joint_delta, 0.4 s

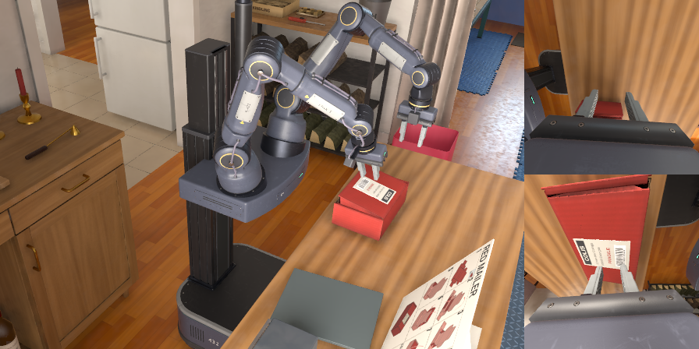R joints -28 24 -8 107 3 42 -72, 439 -32 135, 13 36 -92, -99 4 -12, 31. L joints -3 28 9 86 -25 73 -71, 496 190 162, -1 0 -100, 100 -3 -1, 50. Torso joints 493. Base. Camera 783 -1352 990, -39 74 -55, 87 49 3

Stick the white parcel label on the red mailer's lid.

R555523527458560561443500 L500500500500500501500500 B500500500
